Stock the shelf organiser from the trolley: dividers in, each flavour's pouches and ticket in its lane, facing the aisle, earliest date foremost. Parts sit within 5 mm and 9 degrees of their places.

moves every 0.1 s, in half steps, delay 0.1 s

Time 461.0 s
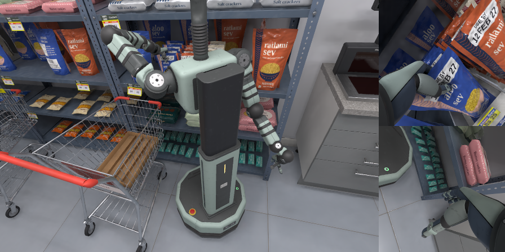C542 R614765442520597488485515598081t513490603i518589604m503590605r489590602e577677473 L451640574514596524461527412003t513472605i518456606m503455605r490461603e409568484

Lt500500499i500498500m500496500r499496500
Lt499505500i500490501m500490501r500491500
Lt499508500i500484501m500486501r500484500
Lt499508500i500486499m500489500r500483499
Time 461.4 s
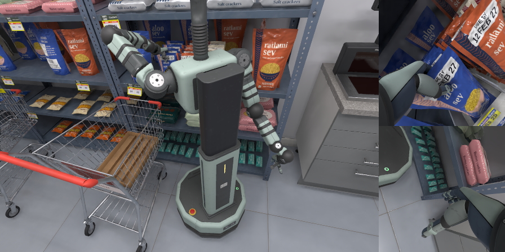C542 R614765442520597488485515598081t513490603i518589604m503590605r489590602e577677473 L451640574514596524461527412015t513476605i518448607m503447606r489452603e409568484

Li500492499r500488499
hold
hold
hold
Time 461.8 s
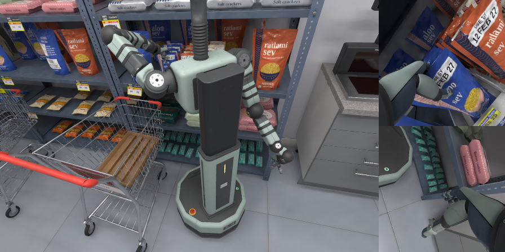C542 R614765442520597488485515598081t513490603i518589604m503590605r489590602e577677473 L451639574514596524461527412027t512481605i518441606m503441605r489441602e409568484

hold
L500498497m500499500r500499500
L500490497503498500500t500504500i500496500m500496500r500496500
L500480497506496498500t500505500i500495500m500494500r500494500
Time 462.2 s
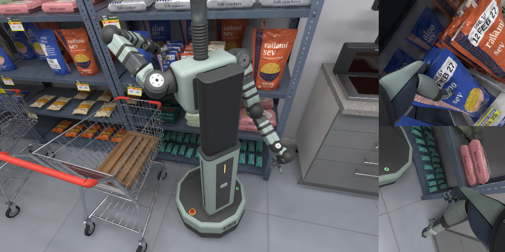C542 R614765442520597488485515598081t513490603i518589604m503590605r489590602e577677473 L451639574513596524462528412029t512481605i518440606m503440605r489439602e409568483

L499462496510490497500e491494479
L499448493515486496500e490488472
L497440487516484494500
L496436480516484494500
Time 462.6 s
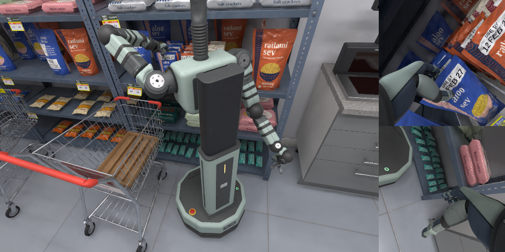C542 R614765442520597488485515598081t513490603i518589604m503590605r489590602e577677473 L451629573514593535471537412038t512485605i518436606m503435605r489435602e408565477

L493438470513486497500
L490446459508490501500
L489460462504494502500
L490476469500498503500
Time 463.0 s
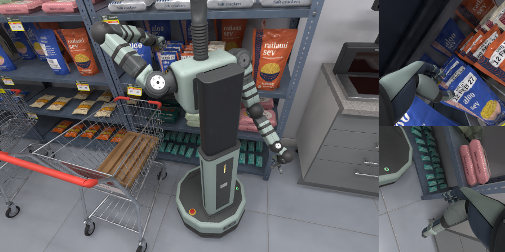C542 R614766442520597488485515598081t513490603i518589604m503590605r489590602e577677473 L449618566511590542478544413038t512486605i518436606m503435605r489435602e406560467

L494490484
L498498494
hold
hold
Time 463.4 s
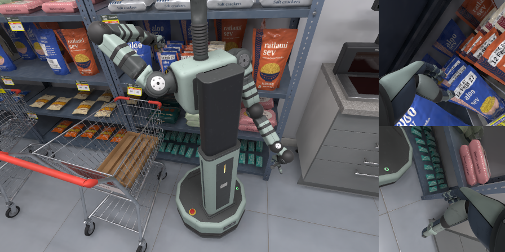C542 R614765442520597488485515598081t513490603i518589604m503590605r489590602e577677473 L448616564511590541478543412038t512486605i518436606m503435605r489435602e406559465

L497498487502502499500
L491498471501506494500
L484498449500512490500
L475500429498518488500i500499500
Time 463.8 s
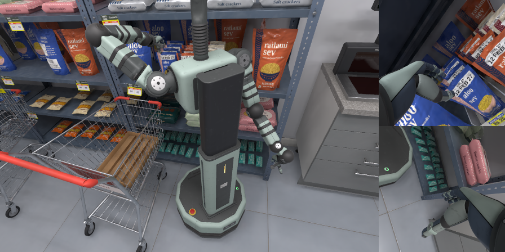C542 R615766442520597488485515598081t513490603i518589604m503590605r489590602e577677473 L447616559516590541475544414038t512486605i518436606m503435605r489435602e401562458

L470500413499522486500t501504500i500496500m500496500r500496500
L469500406498524481500t501508500i500492500m500493500r500493500
L473500411497524484500t500511500i500490500m500490500r500490500
L477500423497520487500t500512500i500489500m500489500r500489500
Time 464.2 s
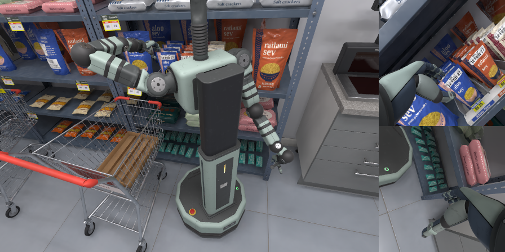C542 R614765442520597488485515598081t513490603i518589604m503590605r489590602e577677473 L441616540533587536467547418051t513492605i518429606m503429605r489428602e391575438

L486502442497514490500t500510500i500491500m500491500r500491500e477566444
L492502465499510493500e482558468
L496500485499506496500
hold
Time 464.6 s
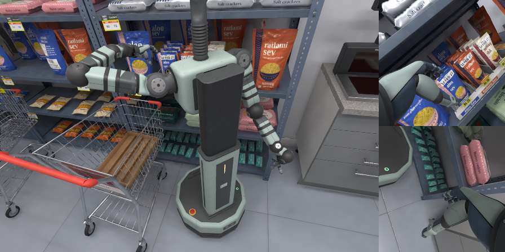C542 R614765442520597488485515598081t513490603i518589604m503590605r489590602e577677473 L439616531541585533463549421069t513502605i518420606m503420605r489420602e387586430

hold
L503500500
hold
hold
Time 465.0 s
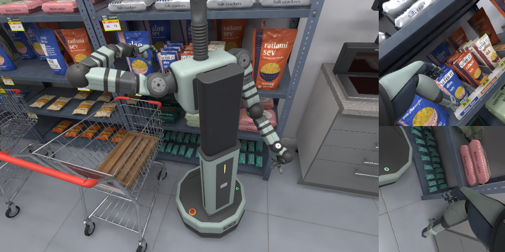C542 R614765442520597488485515598081t513490603i518589604m503590605r489590602e577677473 L440616531541585532463548421070t513502605i518420606m503420605r489419602e387586430

hold
hold
hold
hold
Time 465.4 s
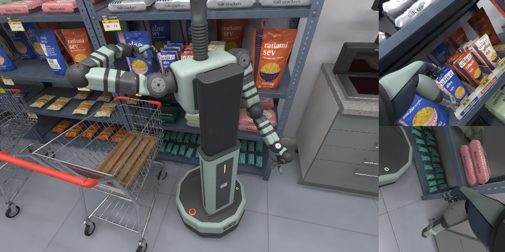C542 R614765442520597488485515598081t513490603i518589604m503590605r489590602e577677473 L440616531541585532463548421070t513502605i518420606m503420605r489419602e387586430

hold
hold
hold
hold
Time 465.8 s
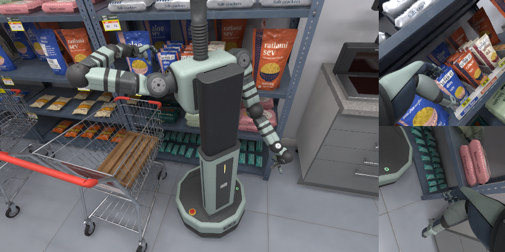C542 R614765442520597488485515598081t513490603i518589604m503590605r489590602e577677473 L440616531541585532463548421070t513502605i518420606m503420605r489419602e387586430

done
